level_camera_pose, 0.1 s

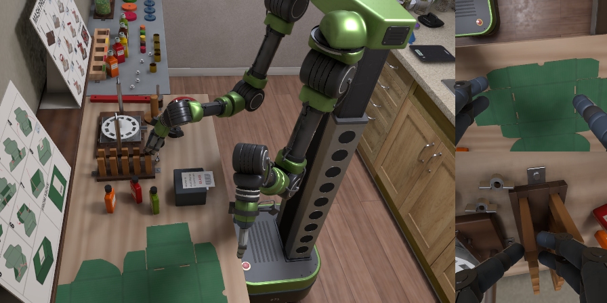R -203 1068 1096, -47 87 -17, 17 -10 -98, 13, tips 0 -16 145, 12 15 147, -12 14 147. L 115 907 617, 0 100 0, -2 0 -100, 90, tips 0 54 145, 12 -53 147, -12 -53 147. Base. Camera 1170, 6 69 72, 100 -9 0
R449767524453587483517490402013t500500500i500500500m500500500 L529727404500600500498500400090t500500500i500500500m500500500 B500500500

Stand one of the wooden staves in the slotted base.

R449767524453587483517490402004t500503500i500497500m500497500 Li500500499m500500499
